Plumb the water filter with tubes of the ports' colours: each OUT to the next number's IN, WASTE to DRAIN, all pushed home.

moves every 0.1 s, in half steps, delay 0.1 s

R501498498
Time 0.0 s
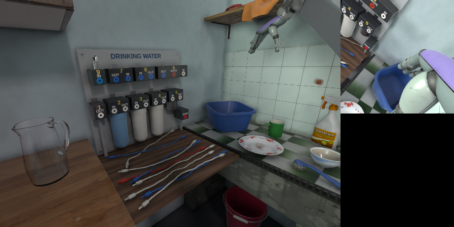C518 R603490442500600500440500580093t515490622i521603619m504605623r487605619l472601598e620454401

Rm500499500
Ri498500500m500485501r500493502l500498501
Ri496500500m500461494r500464501l501481507
Ri495500500m501442477r501442485l504457503
Rm502448466r503438464l509439482
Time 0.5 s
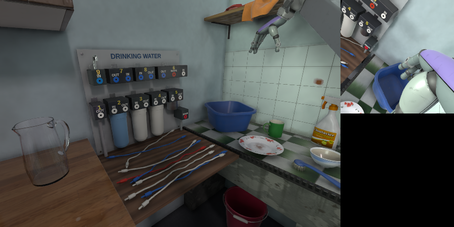C518 R603490442500600500440500580081t515490622i518603619m504568618r487572621l473583605e620454401

Rm502469470r504460461l509451468
Ri499500500r503483471
Rm501497493r501496487l503492483
Rl502498494
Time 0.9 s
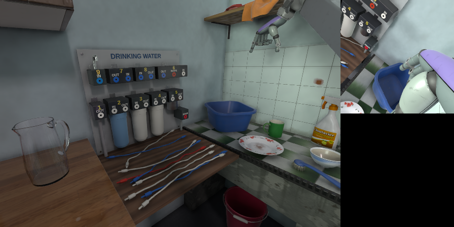C518 R603490442500600500440500580065t515490622i516603619m506537588r491532581l481533574e620454401

Rr500499498
R498500499r500499498l501500498
Rl501500499e500500500
R501500498r500500499e499498497
Re501498498
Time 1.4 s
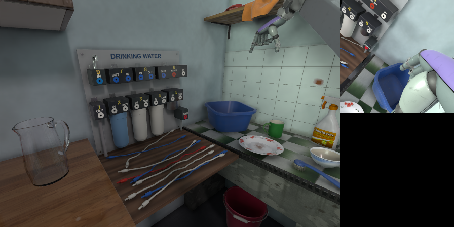C518 R603490442500600500440500580065t515490622i516603619m506537587r491531578l482532571e620454401

Re500500500
Re498498499
Re498498499
Re500498500
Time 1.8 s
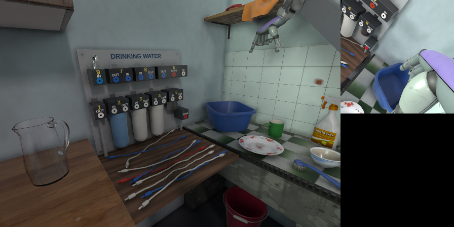C518 R603490442500600500440500580065t515490622i516603619m506537587r491531578l482532571e620454401

Re499496497
Re500498500
Re499496497
Re499496497
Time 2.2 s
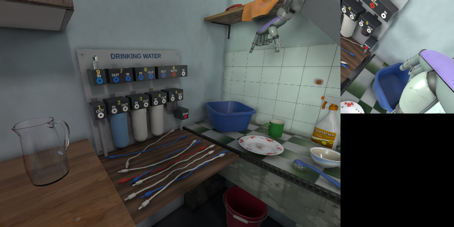C518 R603490442500600500440500580065t515490622i516603619m506537587r491531578l482532571e620453400

Re498498499
Re501496498
Re499494497
hold
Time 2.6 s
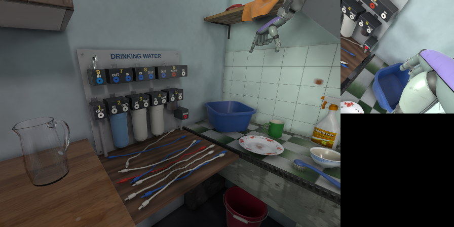C518 R603490442500600500440500580065t515490622i516603619m506537587r491531578l482532571e620453400

Re500498500
Re500496500
Re499494497
Re499496497
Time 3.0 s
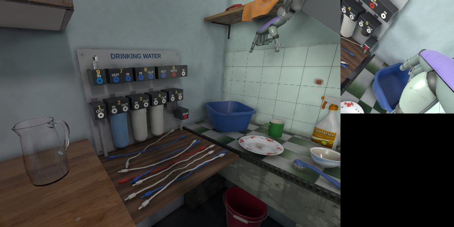C518 R603490442500600500440500580065t515490622i516603619m506537587r491531578l482532571e620452400

Re499496497
Re498496499
Re499496497
Re500496500
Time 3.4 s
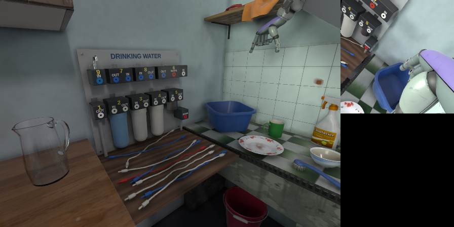C518 R603490442500600500440500580065t515490622i516603619m506537587r491531578l482532571e620451399

Re501494498
Re499494497
Re496496498
Re499494497
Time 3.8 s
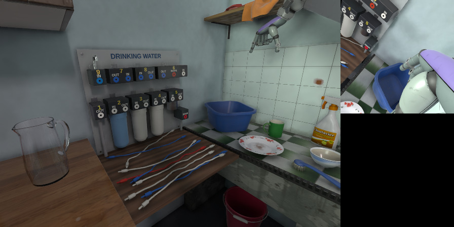C518 R603490442500600500440500580065t515490622i516603619m506537587r491531578l482532571e620451399

Re499492497
Re501496498
R499498497e499496497
Re499496497
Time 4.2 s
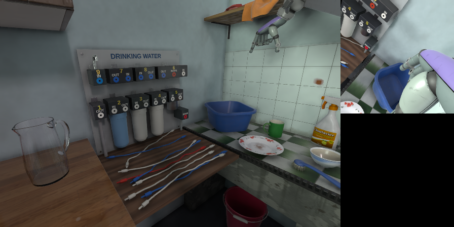C518 R603490441500600500440500580065t515490622i516603619m506537587r491531578l482532571e620450398

Re498496499
hold
hold
hold
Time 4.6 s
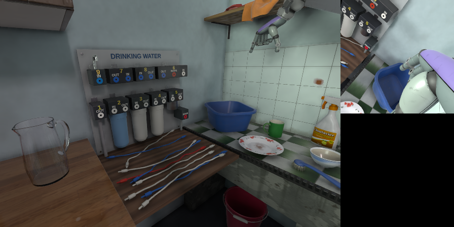C518 R603490441500600500440500580065t515490622i516603619m506537587r491531578l482532571e620449398

hold
R486502493499494502500t500501500i500499500
R467512486500490504500t500505500i500496501
R448528480500486504500t500508500i500493502
R435544474500484504500t500510500i499491503
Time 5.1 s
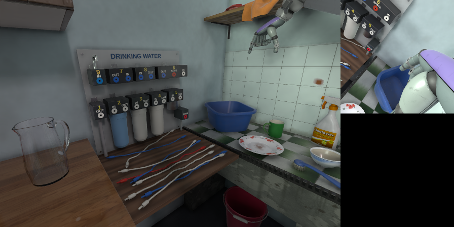C518 R598492440498600500437499577061t515493622i516601619m506537587r491531578l482532571e616452397

R421558470499482506500t500510499i499491502
R412566467500482509500t500510494i499490495
R410574466498482508500t500511488i500489489
R411576465498482508500t500510487i501489484
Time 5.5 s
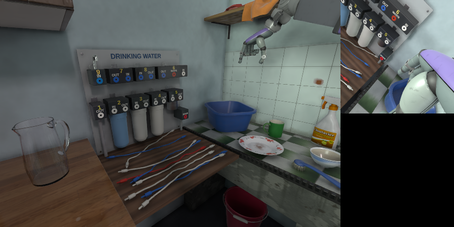C518 R581505434494600499428496569042t515506619i515588620m506537587r491531578l482532571e605465393

R412574465498482508500t501510490i502490488
R414574466498484508500t501509493i502490493
R412576465498484508500t502510495i502490498
R412578465499484506500t501510497i501490499
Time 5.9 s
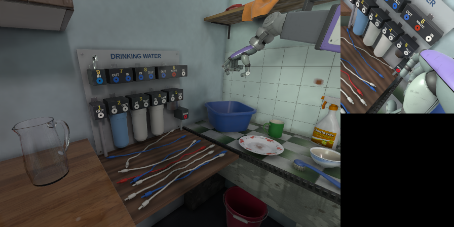C518 R563521427489599497420493559022t516519606i517575605m506537587r491531578l482532571e593480390

R412578465499484506500t501511499i501490500
R413576468499486506500t500510500i500495500
R412578465498486508500i500495500
R414578466498486508500t500500498i501494497m500499499r500500498l501500499
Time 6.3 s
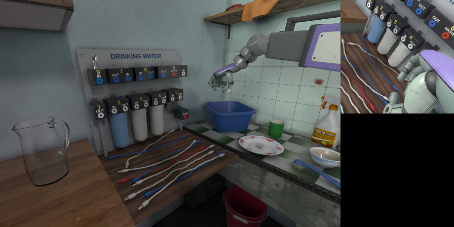C518 R544538420486599495414490550005t517531605i518565605m507537587r491531578l482532571e580495387

R414578466497488507500t500494499i500499499m499500500r500500499l501500500
R413576468497488505500t500497500i500499500
R413576468497488505500t500502501i500501501
R414578466497488505500
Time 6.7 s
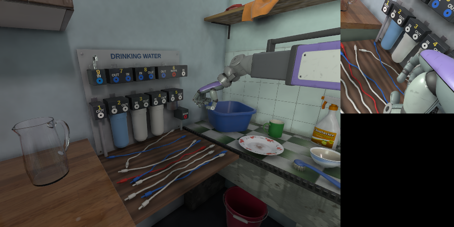C518 R526554413482598491410488542006t517528604i518562604m506536587r491531578l482532570e567510385

R414578466497488505500t501503499i501497499m501500500
R414576466499490506500t500502500i499500500
R413578468497490505500t500501500i499501500
R414578466497490505500
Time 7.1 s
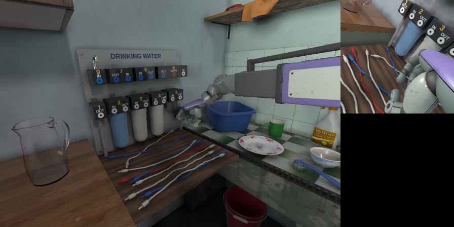C518 R507571406480597488408485535001t518533604i518561604m507536587r491531578l482532570e552525383

R416578467497490505500i500501500
R416576467497490505500
R423570471496490503500
R430562474496490503500
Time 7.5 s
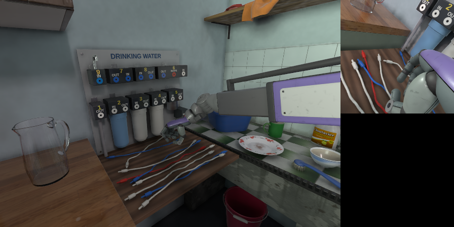C518 R489587399478596484406483528002t517533604i518563604m507536587r491531578l482532570e538540381

R448546480
R465532486498496504500
R482514491499496502500
hold
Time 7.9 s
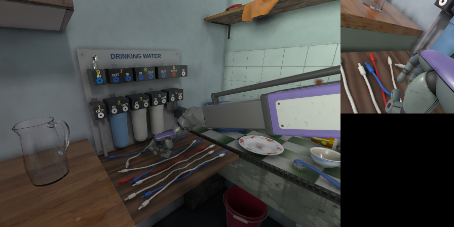C518 R479597395477596481405482524002t517533604i518563604m507536587r491531578l482532570e530547381

hold
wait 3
R504496500
hold
hold
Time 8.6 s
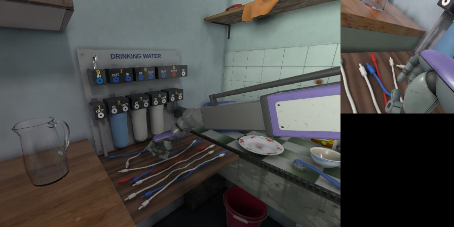C518 R479597395478596481404482524002t517533604i518563604m507536587r491531578l482532570e530547381

hold
B504501500
B514503499
B528505499
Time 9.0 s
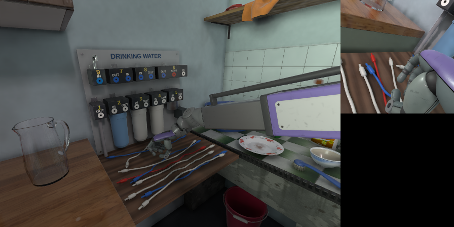C518 R478596397477596481405482524002t517533604i518563604m507536587r491531578l482532570e529547383

B539507498
B546508498
B547509498
B541508498
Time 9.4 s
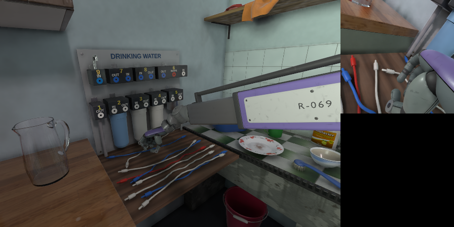C518 R464597411478596481405482524002t517533604i518563604m507536587r491531578l482532570e516547396

B531506499
B516503500
hold
hold
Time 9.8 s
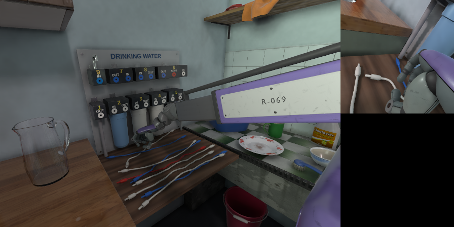C518 R458597417478596481405482524002t517533604i518563604m507536587r491531578l482532570e510547402

hold
hold
hold
hold
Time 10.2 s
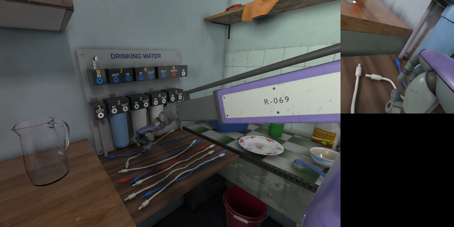C518 R458597417478596481405482524002t517533604i518563604m507536587r491531578l482532570e510547402

R500496500
R495492502
R485488504498500499500
R464502505497500496500
R447520504495502496500
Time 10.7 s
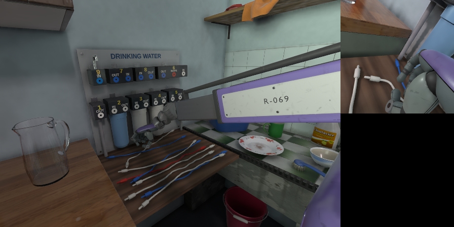C518 R456596417478596480405483525002t517533604i518563604m507536587r491531578l482532570e506546404

R440536501495502496500
R443540500495502496500
R457538497
R473532496498500499500
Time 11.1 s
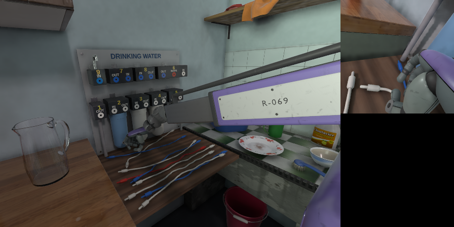C518 R444603418481596477404488526002t517533604i518563604m507536587r491531578l482532570e494553406

R488516497
hold
hold
R503498499
hold
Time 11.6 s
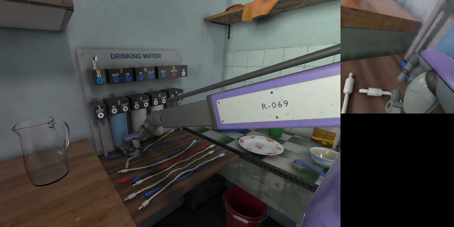C518 R441607417482595477404488526002t517533604i518563604m507536587r491531578l482532570e492555406

R503506499
R502520496501502498500
R501532494
R499536493
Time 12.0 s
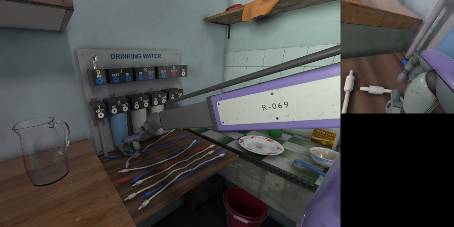C518 R441611416482596477404489527002t517533604i518563604m507536587r491531578l482532570e492558405

R498530495502502501500
R498522495
R499514493
R500506496
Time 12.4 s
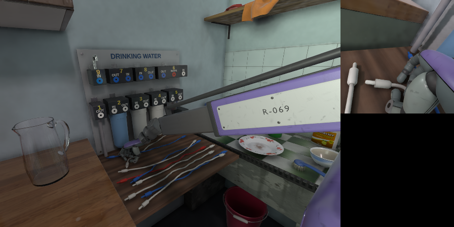C518 R441616416482596478405488528001t517533604i518563604m507536587r491531578l482532570e491563404

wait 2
Rt500503501i500497500
Rt500504501i500496500
Ri501496500
Rt500503500i501495499
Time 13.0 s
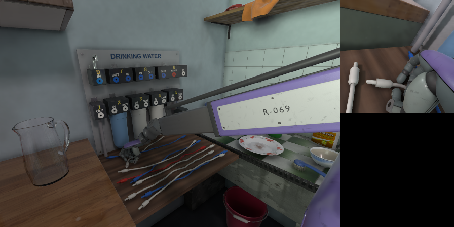C518 R441616415482596478405488528000t517536604i519560604m507536587r491531578l482532570e491563404

Rt500503500i501495498
Ri500495498
R500502500t500503500i501495498
hold
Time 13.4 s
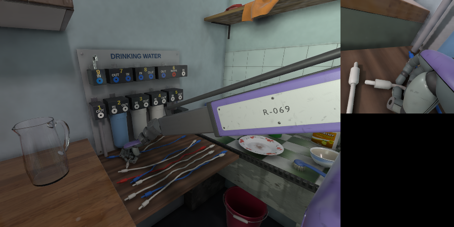C518 R440616415482596478405488528000t518538603i519556604m507536587r491531578l482532570e491563404

Rt500499500i500499499
Rt501509495i502490493m500499498r500499498l501500498
Rt502517489i504483486m500498496r500499496l501499496
Rt503523483i505479480m500498496l502499496
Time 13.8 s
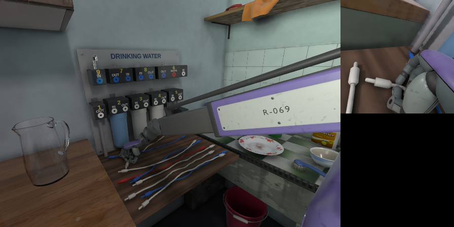C518 R440617415482596478405488528000t518539603i519555603m507536586r492531577l482532569e491563404

Rm500498496r500499496l502499496
Rt503522484m500498496r500499496l502500496
R503494499497502501500i505479481m500498496r500499496l501499496
R501488498494506499500m500499496r500499496l501499496
